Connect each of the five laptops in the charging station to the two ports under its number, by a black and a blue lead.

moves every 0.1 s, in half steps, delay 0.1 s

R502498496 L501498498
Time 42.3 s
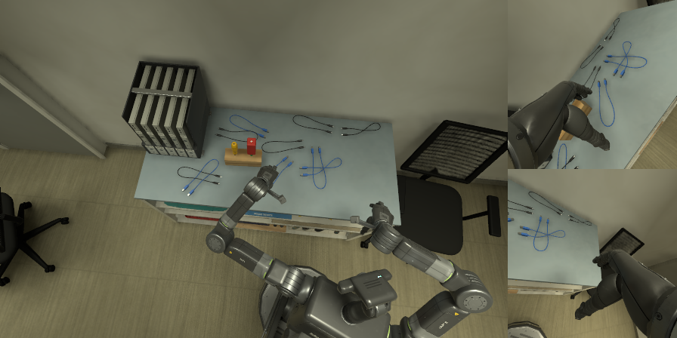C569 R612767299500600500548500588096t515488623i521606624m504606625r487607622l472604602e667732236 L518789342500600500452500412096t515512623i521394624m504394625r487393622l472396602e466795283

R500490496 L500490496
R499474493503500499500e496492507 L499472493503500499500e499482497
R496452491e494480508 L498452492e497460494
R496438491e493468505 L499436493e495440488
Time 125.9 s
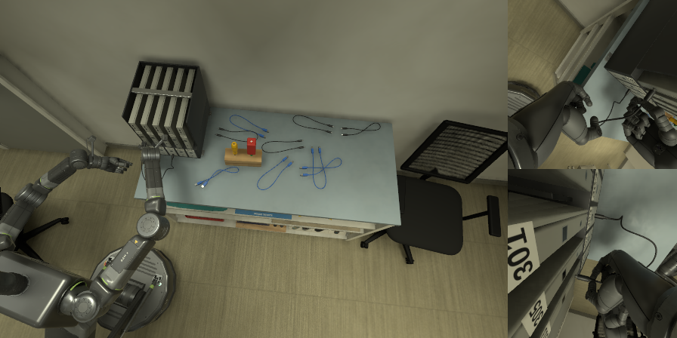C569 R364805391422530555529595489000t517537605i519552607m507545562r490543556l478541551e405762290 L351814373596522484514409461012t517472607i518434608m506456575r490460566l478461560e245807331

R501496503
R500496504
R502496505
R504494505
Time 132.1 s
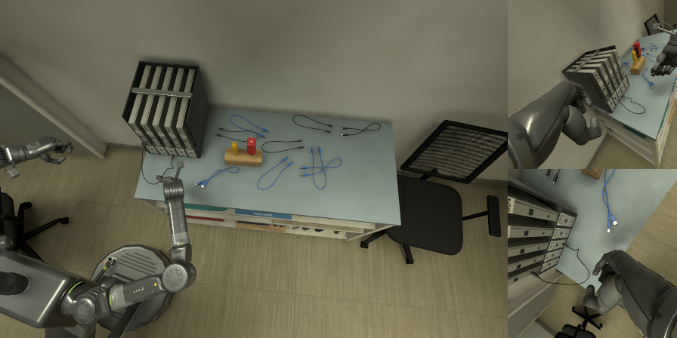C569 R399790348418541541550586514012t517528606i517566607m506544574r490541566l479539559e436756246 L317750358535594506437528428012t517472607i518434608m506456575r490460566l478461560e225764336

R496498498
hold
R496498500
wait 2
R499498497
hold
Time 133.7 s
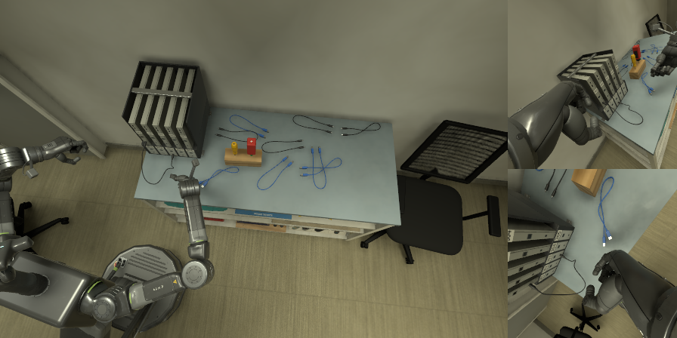C569 R418790351417541539550585515012t517528606i517566607m506544574r490541566l479539559e461756250 L336750358535593507439529426012t517472607i518434608m506456575r490460566l478461560e248764334

B521436510
B522433510
B522431511
B522430511
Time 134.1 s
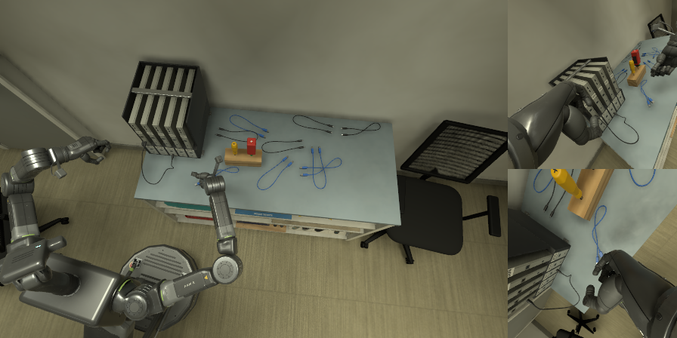C569 R443790354416541536549585517012t517528606i517566607m506544574r490541566l479539559e489756254 L361750359535593508441529425012t517472607i518434608m506456575r490460566l478461560e274764332

B522431511
L495496497 B523431511
B522435511
B520438510
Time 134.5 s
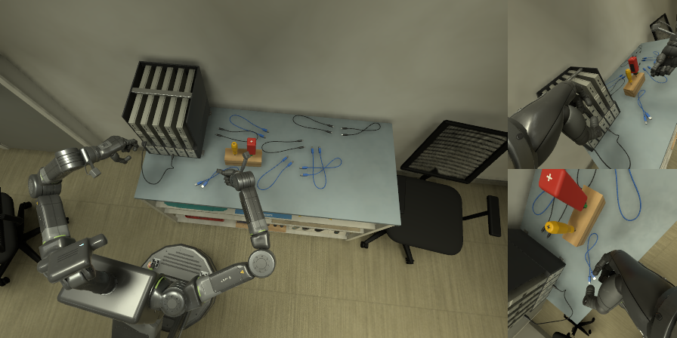C569 R473790358415541533548586519012t517528606i517566607m506544574r490541566l479539559e518756260 L391750360534594510444528423012t517472607i518434608m506456575r490460566l478461560e300764330

B519442509
B517447508
B515452507
B513460506
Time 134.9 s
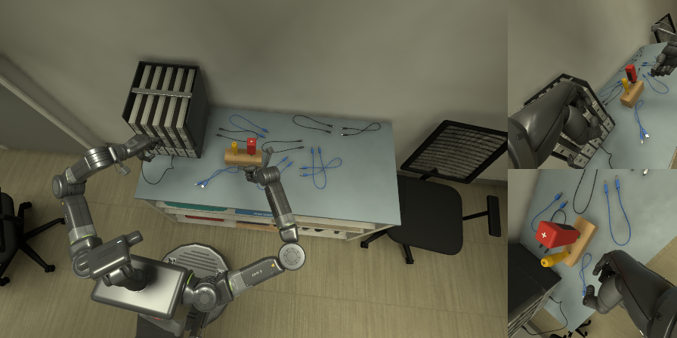C569 R491790362414541531548586520012t517528606i517566607m506544574r490541566l479539559e541756265 L409750362534594510445528421012t517472607i518434608m506456575r490460566l478461560e321764330

B511467505
B508475504
B505484503
B502492502
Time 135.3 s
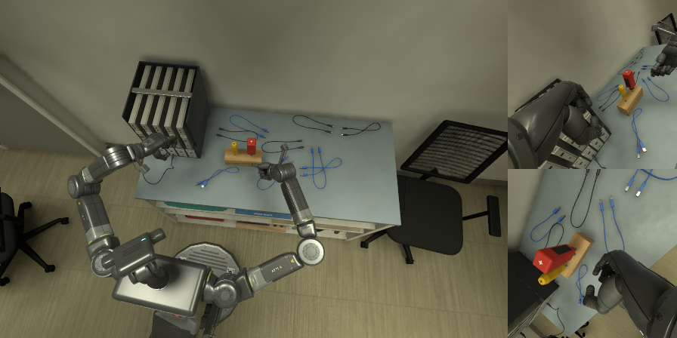C569 R503791364414541530548586520012t517528606i517566607m506544574r490541566l479539559e552755268 L421750364534594511446528421012t517472607i518434608m506456575r490460566l478461560e332764330

B501496501
B501491501
B503483502
B505473503
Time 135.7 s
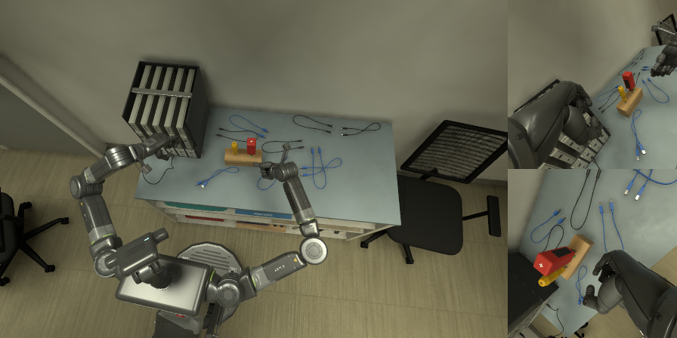C569 R505790364414541530548585521012t517528606i517566607m506544574r490541566l479539559e556756268 L422750363534593511447529420012t517472607i518434608m506456575r490460566l478461560e335764330

R510502498 B507465504
B508458506
B509452507
B510447507
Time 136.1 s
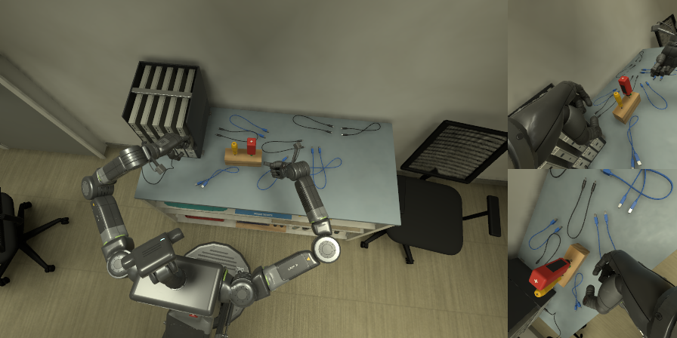C569 R521790366413541529547586521012t517528606i517566607m506544574r490541566l479539559e572756270 L439750363534594511448528419012t517472607i518434608m506456575r490460566l478461560e351764328

B511441508
B511438508
B512435509
B513433509
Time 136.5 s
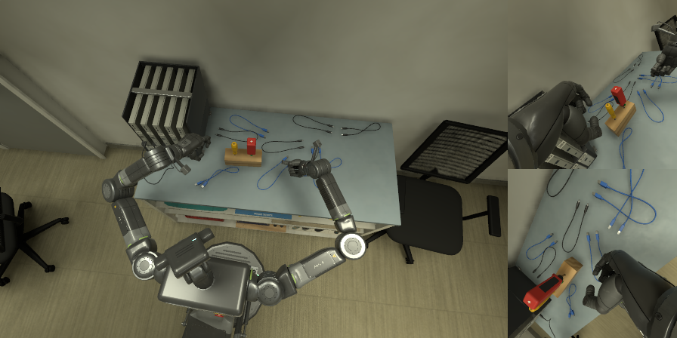C569 R541790367413541527547585522012t517528606i517566607m506544574r490541566l479539559e597756273 L458750363533593512450529418012t517472607i518434608m506456575r490460566l478461560e375764326

B513431509
B513430509
B513432509
B513433509
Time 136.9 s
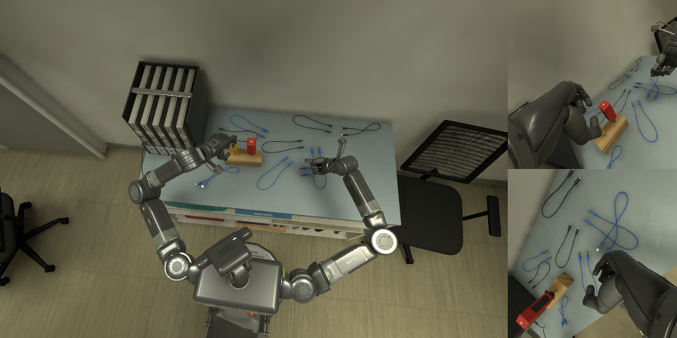C569 R570790370412541524546586524012t517528606i517566607m506544574r490541566l479539559e625756278 L488750364533594513452528417012t517472607i518434608m506456575r490460566l478461560e401764325

B512435509
B511440508
B510445507
B510450506
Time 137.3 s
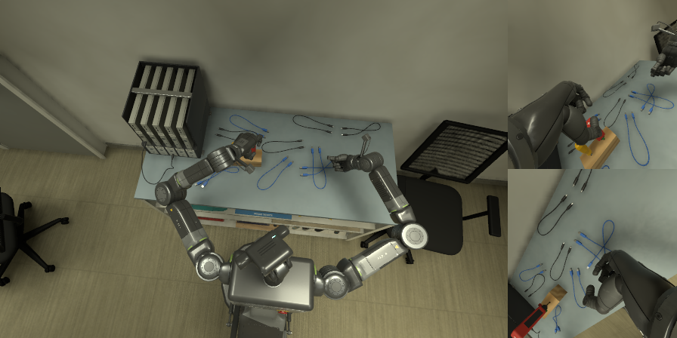C569 R590791373411541522545586524012t517528606i517566607m506544574r490541566l479539559e650756282 L509750365532594514454528416012t517472607i518434608m506456575r490460566l478461560e425764324

B508456506
B507464505
B505471504
B504479503
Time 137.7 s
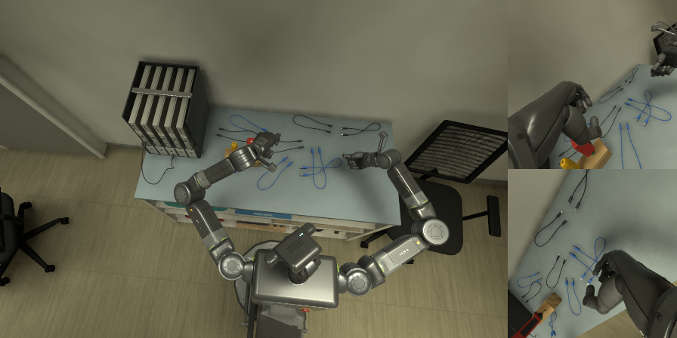C569 R605790376411541521545586525012t517528606i517566607m506544574r490541566l479539559e666755285 L524750366532594514455528415012t517472607i518434608m506456575r490460566l478461560e440764323

B502486502
hold
hold
hold
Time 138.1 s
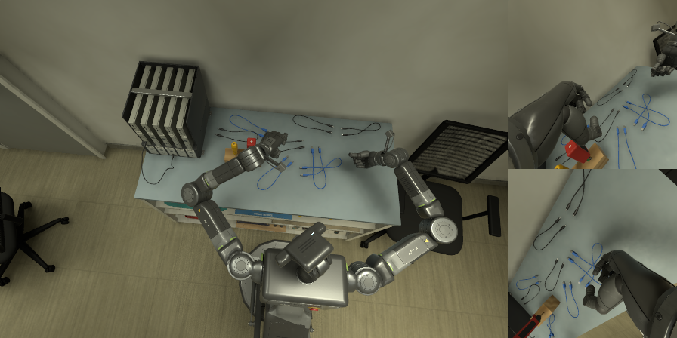C569 R609790376411541520545586526012t517528606i517566607m506544574r490541566l479539559e669755286 L528750366532594515456528415012t517472607i518434608m506456575r490460566l478461560e443764323

hold
hold
hold
hold
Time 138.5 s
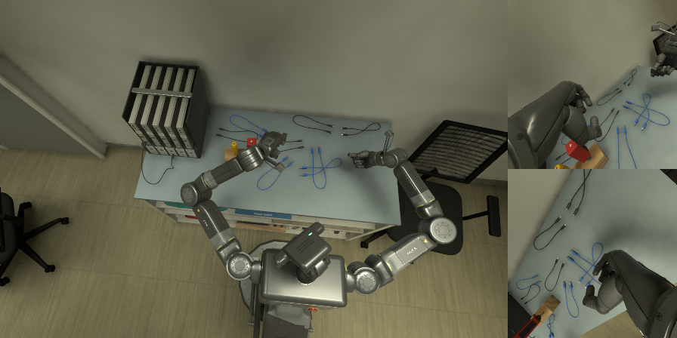C569 R609790376411541520545586525012t517528606i517566607m506544574r490541566l479539559e669756286 L528750366532594514456528415012t517472607i518434608m506456575r490460566l478461560e443764323

hold
L498502499
L507518508498496499500
L517542523495490497500
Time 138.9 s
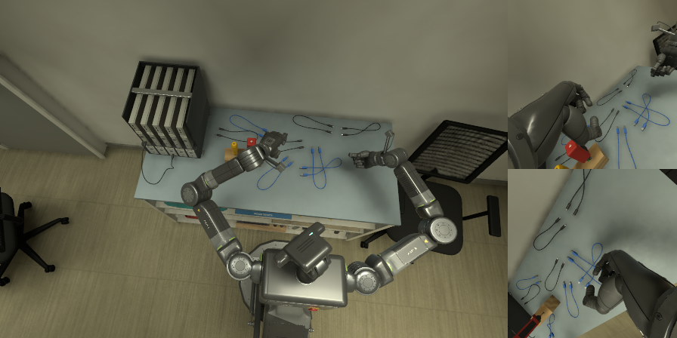C569 R609790376411541520545586525012t517528606i517566607m506544574r490541566l479539559e669756286 L528751367532593515456528415012t517472607i518434608m506456575r490460566l478461560e443764324

L533574540491484495500
L541598554488478493500
L549612560486474492500
L550616563486472492500
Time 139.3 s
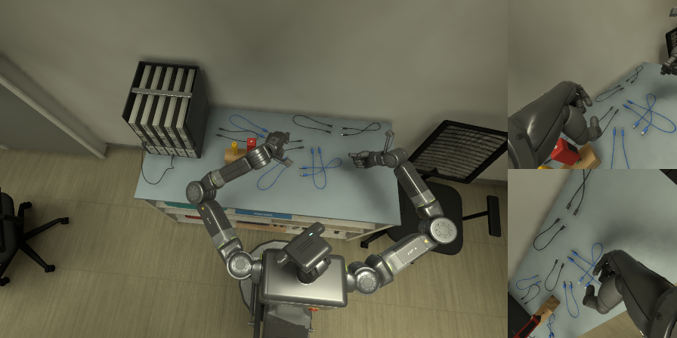C569 R609790376411541520545586525012t517528606i517566607m506544574r490541566l479539559e669756286 L536768377534593511469523408012t517472607i518434608m506456575r490460566l478461560e449772327

L551616561488474493500
L550618563488474493500e550552517
L550618563486474492500e555550516
L551618566487472491500e562550515
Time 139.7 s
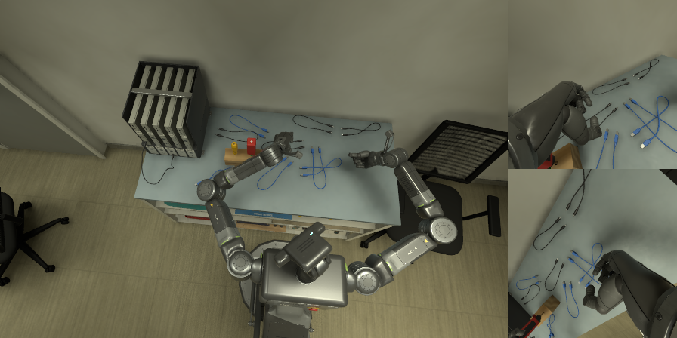C569 R609790376411541520545586525012t517528606i517566607m506544574r490541566l479539559e669756286 L547794390537593508488513402012t517472607i518434608m506456575r490460566l478461560e458782330

L552616564487472491500e569550512
L550616563488472493500
L548614562488474493500
L545610560488474493500
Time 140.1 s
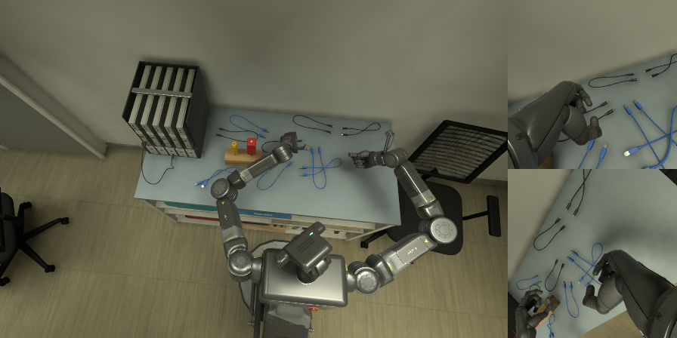C569 R609790376411541520545586525012t517528606i517566607m506544574r490541566l479539559e669755286 L556813401539592507504506400012t517472607i518434608m506456575r490460566l478461560e472791332

L537588549490478493500
L525560534494484494500
L511530517
L502510505
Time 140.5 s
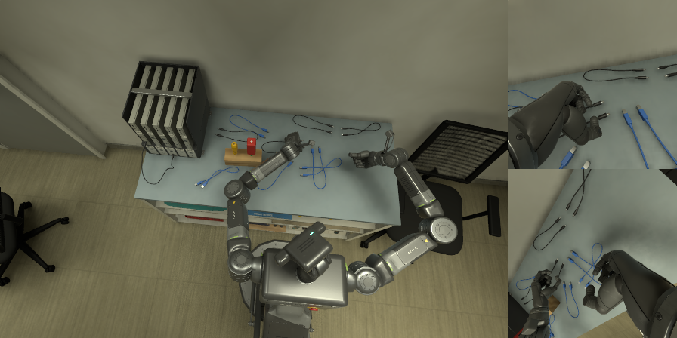C569 R609790376411541520545586525012t517528606i517566607m506544574r490541566l479539559e669755286 L562827409542591506515500401012t517472607i518434608m506456575r490460566l478461560e483796332

hold
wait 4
L496496498
L496496500
hold
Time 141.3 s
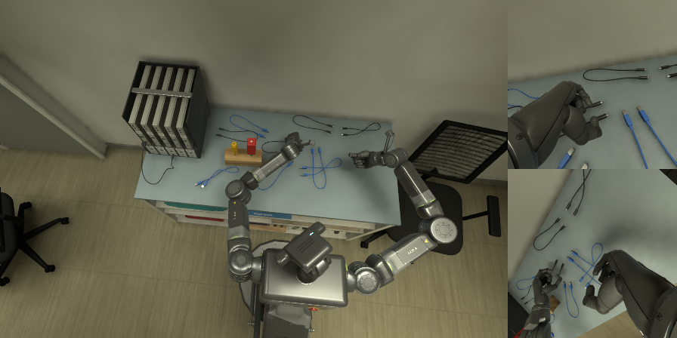C569 R609790376411541520545586525012t517528606i517566607m506544574r490541566l479539559e669756286 L561827409542591507515500401012t517472607i518434608m506456575r490460566l478461560e483796332

L498496499
hold
hold
L504514500
L510532503
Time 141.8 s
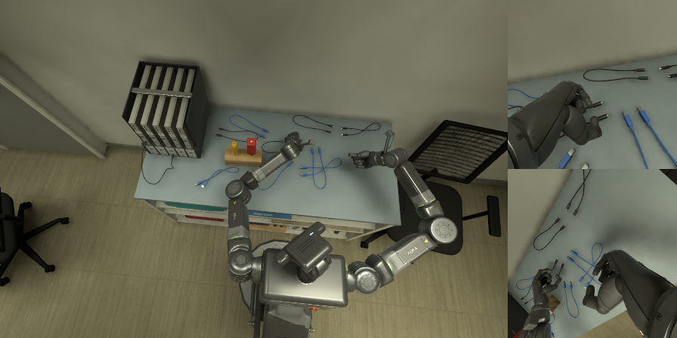C569 R609790376411541520545586526012t517528606i517566607m506544574r490541566l479539559e669755286 L562829409542591507515500401012t517472607i518434608m506456575r490460566l478461560e483796332

L514546503e522512498
L514544503
L511538501
L507532499
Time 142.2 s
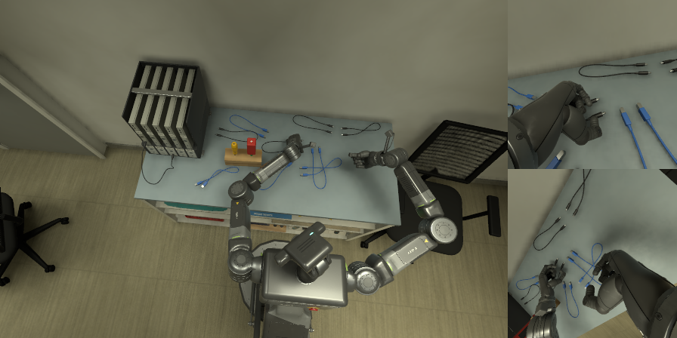C569 R609790376411541520545586525012t517528606i517566607m506544574r490541566l479539559e669756286 L565836410542591506515500401012t517472607i518434608m506456575r490460566l478461560e487799331

L505524498
L503520499
L500512500
hold
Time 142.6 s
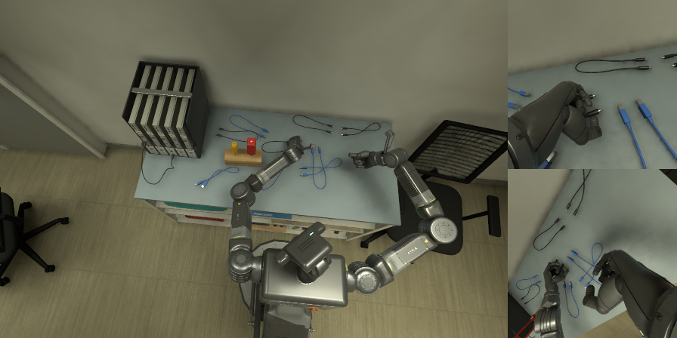C569 R609790376411541520545586526012t517528606i517566607m506544574r490541566l479539559e669755286 L566840410542590507515501401012t517472607i518435607m506456575r490460566l478461560e488801331

hold
Li499499501
hold
Rt499495500i499504500 Lt500495500i500504501
L499508497
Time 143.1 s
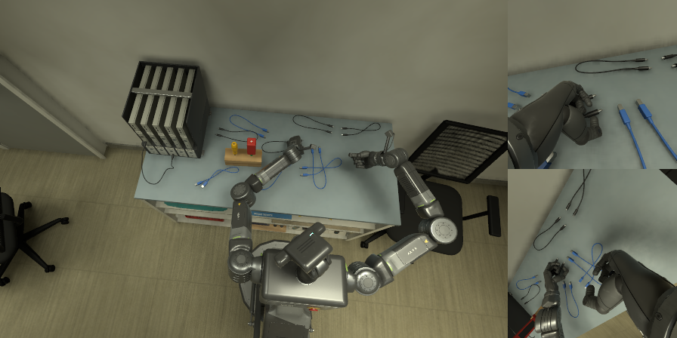C569 R609790376411541520545586526013t517527606i517567607m506544574r490541566l479539559e669756286 L566840410542590508515501401011t517471607i518435608m506456575r490460566l478461560e488801331

L499510497i500505500
Rt500499500i500501500 L496510498t500498500i500505500
L496506500i500505500
L496504498t500498500i501505500
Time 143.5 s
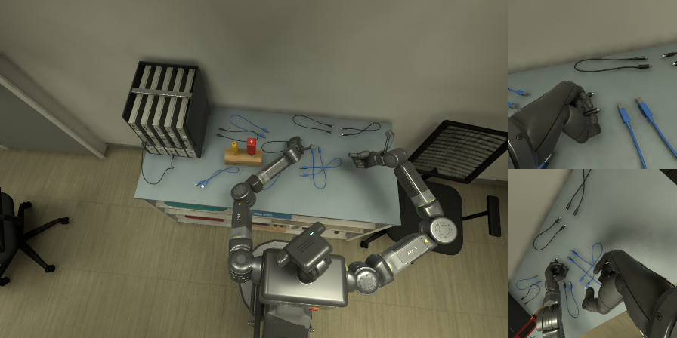C569 R609790376411541520545586525018t517524606i517570607m506544574r490541566l479539559e669756286 L566841410542590507515501401002t518467606i518443608m506456574r490460566l478461560e489801331

Lt500497500i501505500
L496506498t500501500i500501500
Lt500496498i501504497m500500498r500500499l501500499
Lt500491496i501508495m500500497r500500497l501500497
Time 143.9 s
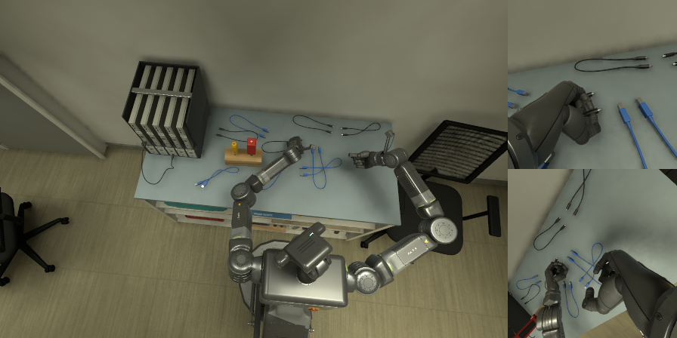C569 R609790376411541520545586526018t517524606i517570607m506544574r490541566l479539559e669756286 L566842410542590507515501401001t518466605i519445607m506456573r490460565l479461559e489801330

Lt501488495i502510494m500500497
Lm500500497r500500497l501500497
L496498498t501488494i502511494m500500497r500500497l501500497
L496486498m500500497
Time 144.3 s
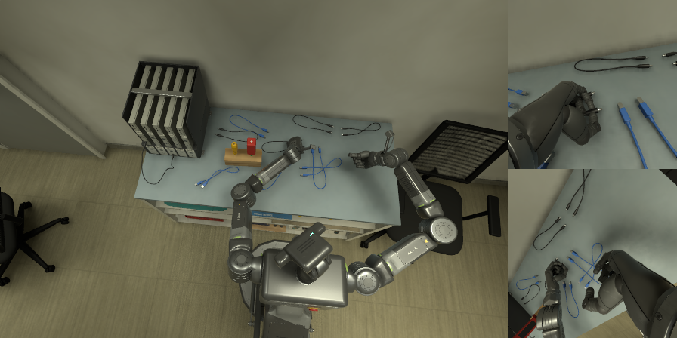C569 R609790376411541520545586525018t517524606i517570607m506544574r490541566l479539559e669756286 L566842410542590507515500401000t519465605i521445608m506456570r490460562l479461556e489801330

L498462499501500498500m500500497r500500497l500500498
L503432499503502495500t501490495i501510494m500500497r500499497l500500498
L510406503508506489500t500494498i500506497m500500497l500500498e485468510
L517386507515512481500t500496498i500505497m500500497r500499497l500499498e481468510
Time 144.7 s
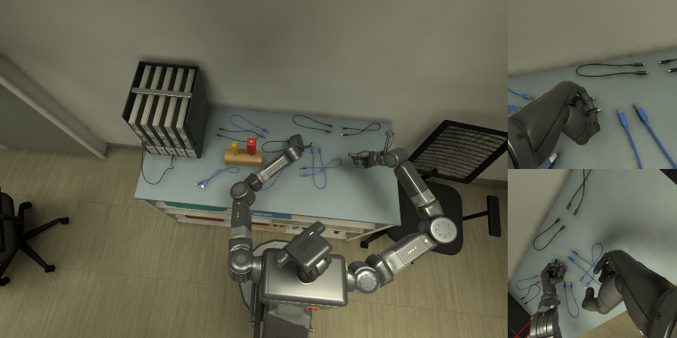C569 R609790376411541520545586525018t517524606i517570607m506544574r490541566l479539559e669756286 L567832411545589508514502401000t518465606i520445608m507456566r490459558l479461553e487798332

L522374510521518473500m500500497e479470509
L524372510522520471500t501495498m500499498r499499498l500499499e483476507
L523372512522518471500m500499498l500499499e489474508
L525370513523518469500e498474508
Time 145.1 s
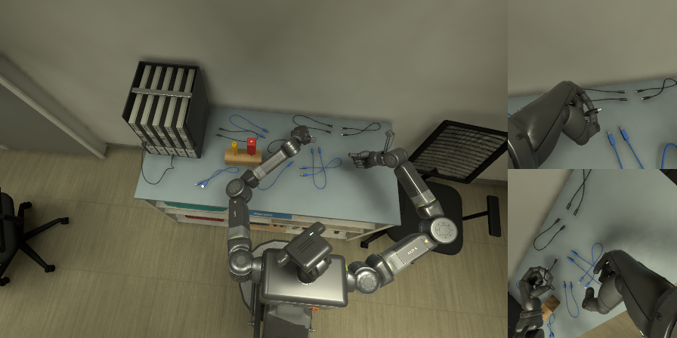C569 R609790376411541520545586525018t517524606i517570607m506544574r490541566l479539559e669756286 L573804414563577514502516401000t518465606i519445608m507455563r490458556l478459551e483793333

R496496500504494497500 L523370512525518470500r500498499l500499499e501472507
R495498502513484493500 L521370511525518470500
R488498505523470487500 L519374508523518469500
R485498508532458483500 L515376506523520469500
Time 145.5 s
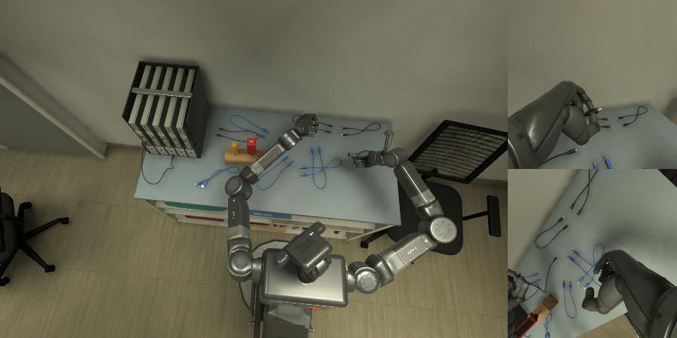C569 R608791377411544513545580539018t517524606i517570607m506544574r490541566l479539559e669756286 L578780416578560516495531405000t518465606i519445608m507455563r490457555l478459551e484787335

R481496510538448480500 L512376502524520468500
R481498510540446481500 L507376499526520468500
R481498510543444480500 L500376496526520468500
R481496510543446480500 L492378494526520468500
